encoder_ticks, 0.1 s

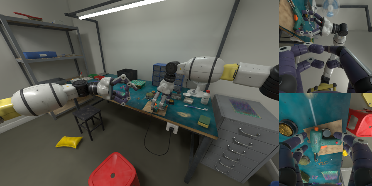R joints 115 36 -109 81 -70 77 86, 850 -290 53, 12 14 -98, -72 70 1, 105, tips 30 -86 235, 29 45 234, -29 94 234, -29 -93 235. L joints 95 38 -90 92 -8 36 -80, 761 -56 253, 0 -100 -8, 0 -8 100, 0, tips 0 0 235, 29 -18 173, -29 -18 173, -29 18 174. Torso joints 373. Camera 178 -12 516, 89 -12 -45, -13 -99 0
3353,2453,804,2971,1251,2924,3026,105,30,-86,235,29,45,234,-29,94,234,-29,-93,235,3133,2478,1026,3093,1960,2462,1134,0,0,0,235,29,-18,173,-29,-18,173,-29,18,174,373

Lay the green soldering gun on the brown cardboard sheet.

3373,2452,817,2963,1264,2955,3024,104,30,-85,235,29,45,234,-29,94,234,-29,-93,235,3133,2479,1026,3094,1959,2461,1134,0,0,0,235,29,-18,173,-29,-18,173,-29,18,174,373
